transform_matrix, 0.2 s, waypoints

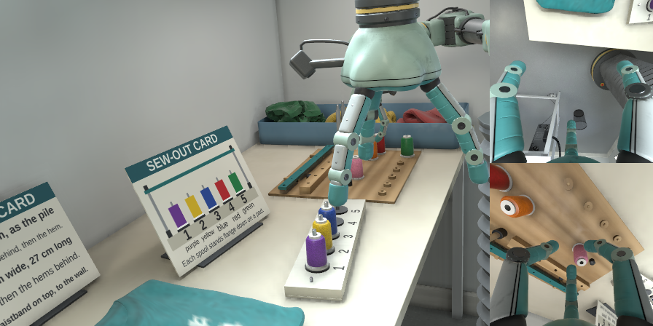R 282 -548 114, 0 1 -100, 35 94 1, 46, tips 0 -31 147, 27 15 147, -27 16 147. L 554 318 322, 0 0 -100, 0 -100 0, 142, tips 0 82 147, 71 -41 147, -71 -41 147. Camera 753 822 506, -9 -95 -29, -99 12 -11
right matrix: -0.936 0.353 0.004 0.282 0.353 0.936 0.009 -0.548 -0.001 0.010 -1.000 0.114; gripper: 0.046; thumb: 0.000 -0.031 0.147; index: 0.027 0.015 0.147; middle: -0.027 0.016 0.147
left matrix: 1.000 0.001 -0.002 0.554 0.001 -1.000 0.000 0.318 -0.002 0.000 -1.000 0.322; gripper: 0.142; thumb: 0.000 0.082 0.147; index: 0.071 -0.041 0.147; middle: -0.071 -0.041 0.147

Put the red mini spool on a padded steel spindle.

right matrix: -0.916 0.402 0.003 0.247 0.402 0.916 0.000 -0.607 -0.003 0.001 -1.000 0.111; index: 0.026 0.015 0.147; middle: -0.027 0.016 0.146
left matrix: 1.000 0.002 -0.002 0.554 0.002 -1.000 -0.001 0.318 -0.002 0.001 -1.000 0.322
